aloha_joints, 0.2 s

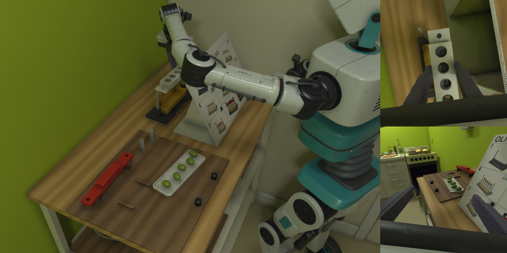R joints 6 1 -29 122 74 -79 143, 275 145 156, -17 97 -16, 97 13 -21, 128. L joints 108 49 -100 71 -70 84 -41, 577 312 195, 13 -25 -96, -88 -47 -1, 48. Torso joints 378. Base. Camera -406 949 885, 63 -44 -64, -56 -83 2
[1.880, 0.860, -1.753, 1.236, -1.217, 1.470, -0.718, 0.37, 0.106, 0.016, -0.503, 2.123, 1.291, -1.371, 2.488, 1.00, 0.378, 0.000, 0.000, 0.000]

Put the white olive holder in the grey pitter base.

[1.852, 0.767, -1.743, 1.076, -1.211, 1.483, -0.782, 0.31, 0.106, 0.016, -0.503, 2.124, 1.292, -1.371, 2.488, 1.00, 0.378, 0.000, 0.000, 0.000]
